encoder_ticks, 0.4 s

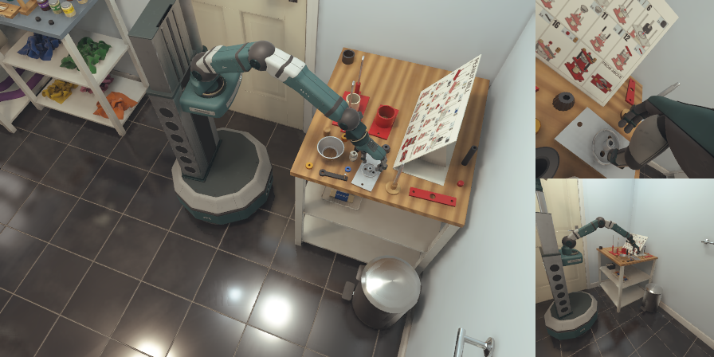R joints 16 51 67 26 0, 766 -193 819, 0 0 -100, 96 -28 0, 40, tips 15 19 125, 24 74 125, 7 74 125. Torso joints 486. Base. Camera 694 -1070 2125, -19 48 -86, 96 28 -6
2235,2623,2806,2342,2049,40,15,19,125,24,74,125,7,74,125,486,0,0,2048

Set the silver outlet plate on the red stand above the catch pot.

2235,2632,2808,2331,2049,39,15,20,125,24,75,125,7,74,125,486,0,0,2048
